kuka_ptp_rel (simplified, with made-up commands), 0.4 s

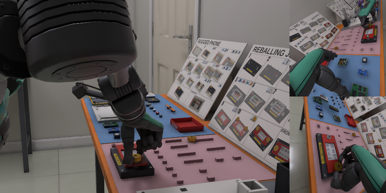R joints 143 47 -123 134 75 -39 43, 437 -31 31, -1 0 -100, 63 78 0, 17, tips 16 24 106, 17 69 108, 6 43 73, -10 41 62, -22 40 57. L joints 115 97 -92 111 132 -60 -44, 478 321 90, 0 -30 -96, -63 75 -23, 96, tips 15 12 123, 21 -106 124, 4 -106 125, -13 -107 122, -28 -104 102. Torso joints 99. Base. Camera 276 -734 335, 24 95 -21, 97 -25 0

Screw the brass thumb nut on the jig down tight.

R: PTP_REL {A1 -0.07, A2 -0.05, A3 0.00, A4 -0.04, A5 -0.08, A6 0.02, A7 0.05}
R: GRIP(9.5)
R: SET_thumb({thumb_x 1.6, thumb_y 4.9, thumb_z 0.2})
R: SET_index({index_x 0.4, index_y -7.5, index_z 0.0})
R: SET_middle({middle_x 0.0, middle_y 0.9, middle_z 1.1})
R: SET_ring({ring_x 0.0, ring_y -1.1, ring_z 2.8})
R: SET_little({little_x 0.0, little_y -0.5, little_z 2.5})
